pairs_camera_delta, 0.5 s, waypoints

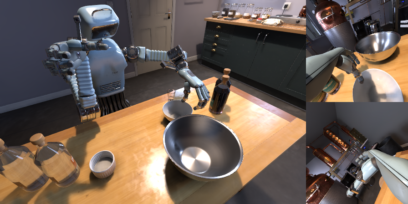R -164 -124 348, 95 12 -29, -31 52 -80, 108, tips 16 23 126, 25 155 127, 7 155 127, -11 156 122, -28 156 103. L 173 5 651, -17 88 45, -65 -44 61, 58, tips 16 -52 128, 25 -126 127, 6 -126 127, -11 -127 122, -28 -130 106. Camera 526, -4 -79 -61

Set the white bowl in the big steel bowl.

R: position x=+0 y=+0 z=+0 | L: position x=-19 y=+66 z=+33 rotation rx=+0.0 ry=+0.0 rz=-0.1 grip=-1 thumb thumb_x=+0 thumb_y=+0 thumb_z=+0 index index_x=+0 index_y=+0 index_z=+0 middle middle_x=+0 middle_y=+0 middle_z=+0 ring ring_x=+0 ring_y=+0 ring_z=+0 little little_x=+0 little_y=+0 little_z=+0
